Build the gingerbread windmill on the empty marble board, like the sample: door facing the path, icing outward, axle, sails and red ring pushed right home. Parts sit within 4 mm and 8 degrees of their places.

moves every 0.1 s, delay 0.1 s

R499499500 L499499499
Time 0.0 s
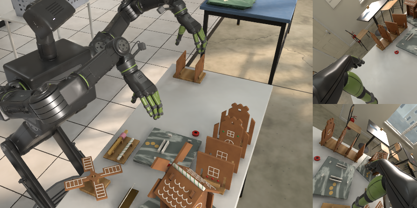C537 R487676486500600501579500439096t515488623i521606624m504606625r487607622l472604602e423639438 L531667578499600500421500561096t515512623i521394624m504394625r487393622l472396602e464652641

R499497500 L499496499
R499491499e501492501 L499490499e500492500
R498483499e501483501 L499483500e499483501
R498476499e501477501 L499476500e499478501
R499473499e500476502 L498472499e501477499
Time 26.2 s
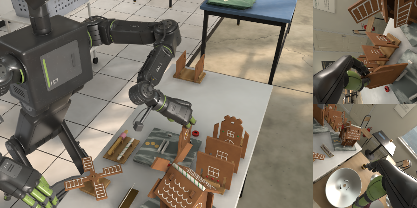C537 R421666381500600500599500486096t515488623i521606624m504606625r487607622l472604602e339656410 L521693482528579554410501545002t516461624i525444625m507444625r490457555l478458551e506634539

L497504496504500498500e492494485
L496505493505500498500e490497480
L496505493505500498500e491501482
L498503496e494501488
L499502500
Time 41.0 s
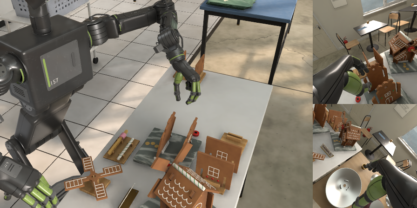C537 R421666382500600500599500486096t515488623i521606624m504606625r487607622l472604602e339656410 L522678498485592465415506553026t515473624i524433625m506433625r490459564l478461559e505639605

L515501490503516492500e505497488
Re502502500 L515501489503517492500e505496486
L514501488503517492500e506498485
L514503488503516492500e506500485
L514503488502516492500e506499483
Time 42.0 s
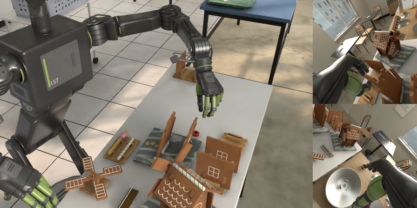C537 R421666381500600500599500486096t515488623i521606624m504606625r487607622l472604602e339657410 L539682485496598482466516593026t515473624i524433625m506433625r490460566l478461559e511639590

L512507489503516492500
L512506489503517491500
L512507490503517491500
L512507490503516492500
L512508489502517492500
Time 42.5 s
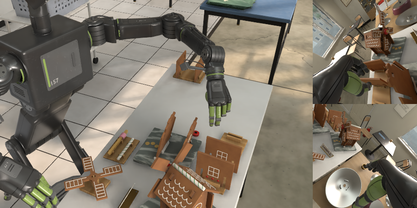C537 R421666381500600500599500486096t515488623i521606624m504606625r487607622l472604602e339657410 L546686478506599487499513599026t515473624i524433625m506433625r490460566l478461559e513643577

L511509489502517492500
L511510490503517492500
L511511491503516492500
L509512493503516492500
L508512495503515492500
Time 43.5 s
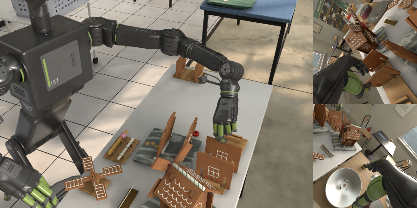C537 R421666381500600500599500486096t515488623i521606624m504606625r487607622l472604602e338657410 L555697470522597489546500589026t515473624i524433625m506433625r490460566l478461559e512649554

hold
hold
L499504499
L500509498
L501514498
L503516499499500500500
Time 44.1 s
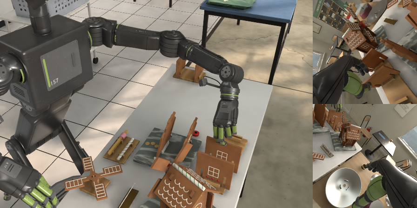C537 R421666381500600500599500486096t515488623i521606624m504606625r487607622l472604602e338657410 L556701469522597489546500589026t515473624i524433625m506433625r490460566l478461559e511651552

L503516500
L502512500
L500506501
L500501502
hold
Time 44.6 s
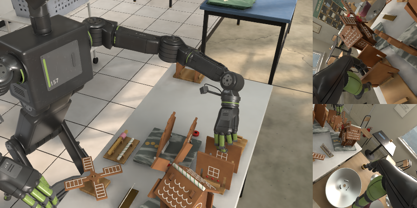C537 R421666381500600500599500486096t515488623i521606624m504606625r487607622l472604602e338657410 L557707469522597488546501589026t515473624i524433625m506433625r490460566l478461559e510654549

Lt500496500i500505500m500505500
hold
Lt500496500i500505500m500505500
Lt500496500i500505500m500505500
Li500505500m500505500
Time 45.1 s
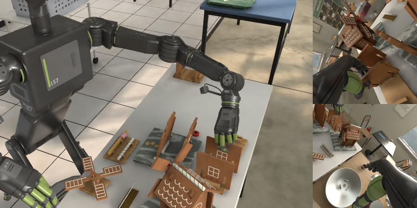C537 R421666381500600500599500486096t515488623i521606624m504606625r487607622l472604602e338657410 L557706469522597488546501589016t515469624i524438625m506438625r490460566l478461559e510654549

Lt500496500i500505500m500505500
Lt500496500i500505500m500505500
Lt500496500i500505500m500505500
Lt500496500i500506500m500505500
Lt500498499i499502499m500501499
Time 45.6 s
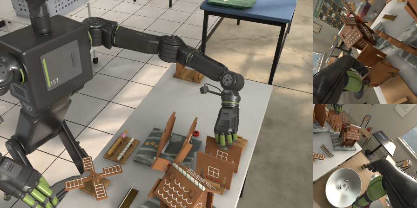C537 R421666381500600500599500486096t515488623i521606624m504606625r487607622l472604602e338657410 L557706469522597488546501589005t515465625i524445626m506445626r490460566l478461559e510654549

Lt501491497i499503498m500503498r500500498l501500499
Lt502485494i498505497m500505496r500500497l501500497
Lt502484494i499506497m500506496
Li498507497m499507496r500500497l501500497
Lt501486495i498508497r500500497
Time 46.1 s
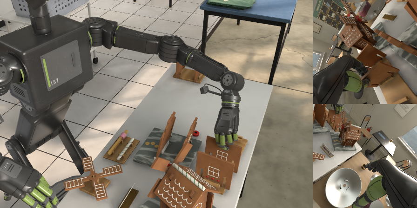C537 R421666381500600500599500486096t515488623i521606624m504606625r487607622l472604602e338657410 L557707469522597488546501589002t515463623i524445625m507445625r490460563l479461557e510654549

Ll500500498
Lr500500497l500500498
L499497501
L499491501m500507497r500499497l500499498e500492498
L500484502
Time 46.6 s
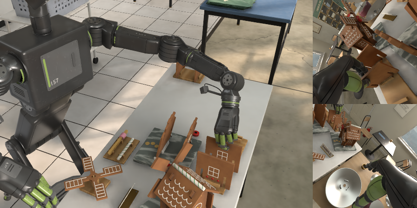C537 R421666381500600500599500486096t515488623i521606624m504606625r487607622l472604602e338657410 L557705468522597488546501589002t515463624i523446625m506446625r491460559l479460553e510653549

L500477503
L499472502r499499499l500499499
L498462502
L496454502
L494449502r500499499l500499499
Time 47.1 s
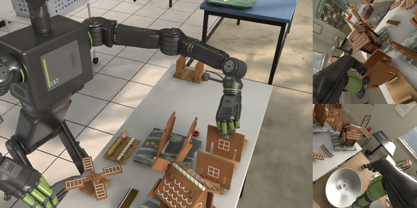C537 R421666381500600500599500486096t515488623i521606624m504606625r487607622l472604602e338657410 L557688469522597488546501589002t515463624i523446625m506446625r490459557l478459552e511645550

L491449503
L488449504e499473501
L485450504501499501500e497472501
L481451504501499502500e496474502
L478454504502498503500
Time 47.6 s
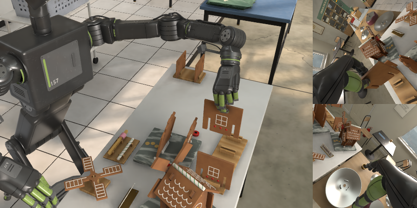C537 R421666381500600500599500486096t515488623i521606624m504606625r487607622l472604602e339657410 L551663469521597489545501589002t515463624i523446625m506446625r490458556l478458551e510633552

L474457505502498504500
L469460505502498505500
L463471506502498505500
L458484506502499504500e500491516
L462508506502499504500e503502520
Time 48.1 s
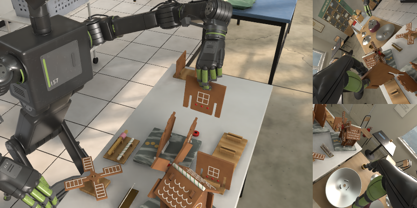C537 R421666381500600500599500486096t515488623i521606624m504606625r487607622l472604602e338657410 L531644471513599493542500591002t515463624i523446625m506446625r490458556l478458551e509622558

L470530506502498505500e506513518
L481542504501498505500e507520514
L490543502501499504500e506521507
L496534501501499503500e504517502
L498523501501499502500e502511501
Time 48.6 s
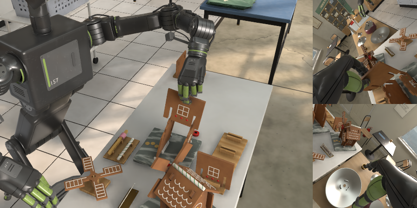C537 R421666381500600500599500486096t515488623i521606624m504606625r487607622l472604602e339657410 L522663472507600497539500592002t515463624i523446625m506446625r490458556l478458551e512631565

L498510502
hold
hold
L500499502
hold
hold
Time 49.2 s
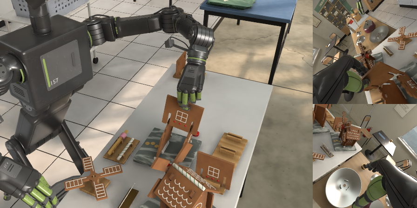C537 R421666381500600500599500486096t515488623i521606624m504606625r487607622l472604602e338656410 L521666473506600497539500592002t515463624i523446625m506446625r490458556l478458551e512632566

hold
L500499502
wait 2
L500503503498501503500
L500507503497501506500
L499511503498501504500
L498512503
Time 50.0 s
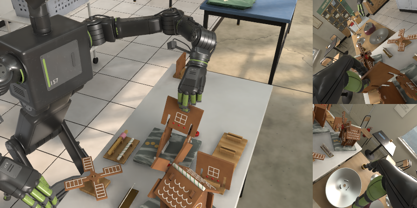C537 R421666381500600500599500486096t515488623i521606624m504606625r487607622l472604602e338657410 L521668473501600495540505592002t515463624i523446625m506446625r490458556l478458551e513634567

L497513503
L496513503
L496514503
L496514503
L496516503
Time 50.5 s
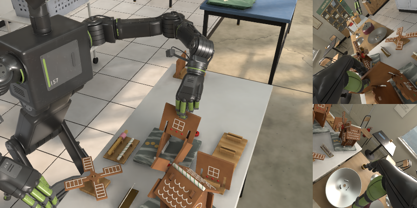C537 R421666381500600500599500486096t515488623i521606624m504606625r487607622l472604602e338656410 L520676474501600495540505591002t515463624i523446625m506446625r490458556l478458551e513638569

L496519503e500505503
L496520503
L495519503
L495516502
L496515503t501487496i499507498m499508497r500499499
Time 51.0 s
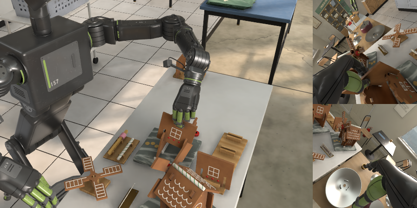C537 R421666381500600500599500486096t515488623i521606624m504606625r487607622l472604602e339658410 L518687474501600495540505591002t515463624i523446625m506446625r490458556l478458551e513642571

L497514503
L497514503
L496514502
L496513502
L498508502
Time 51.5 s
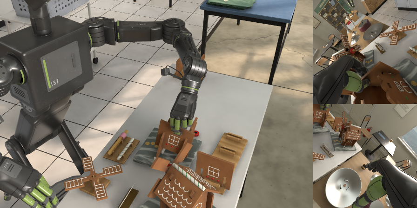C537 R421666381500600500599500486096t515488623i521606624m504606625r487607622l472604602e339657410 L516695475501600495540504591002t515463624i524446626m506446625r490457556l478458551e513646572

hold
hold
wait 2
L496500503498500498500
L493502505497500496500
L491504506497501495500
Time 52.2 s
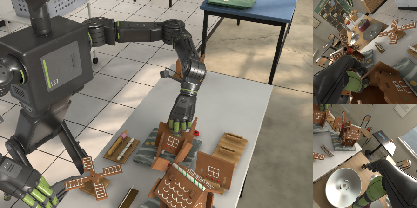C537 R421666381500600500599500486096t515488623i521606624m504606625r487607622l472604602e339657410 L515697475503600493540505591002t515463624i524446626m506446625r490457555l478458551e513647574

L491505506497501495500
L489511507496500493500e499498510
L488516507495500491500
L491513504
L496508503
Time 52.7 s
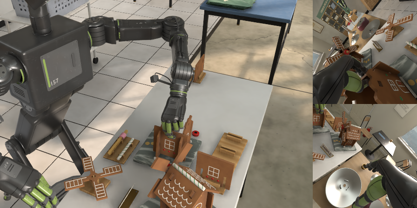C537 R421666381500600500599500486096t515488623i521606624m504606625r487607622l472604602e339657410 L510702478515598487542506591002t515463624i524446626m506446625r490457555l478458551e513647579

L499503501500500500500
hold
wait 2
Lt501493498i499503499m500503498
Lt500501500i500501500m500501500
Lt500502500i500498500m500498500
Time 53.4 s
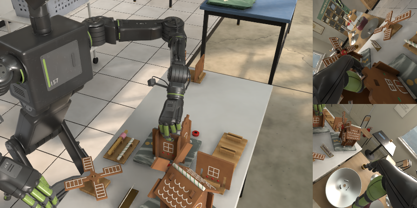C537 R421666381500600500599500486096t515488623i521606624m504606625r487607622l472604602e339657410 L510705478516598486542506591003t515464624i524446626m506446625r490457555l478458551e513648579

Lt500504500i500496500m500496500
Lt500504500i500495500m500495500
Lt500503500i500495500m500495500r500500501
Lt501500500i500496500m500496500r500501502l500500503
L500499502t500499500r500502506l500501504
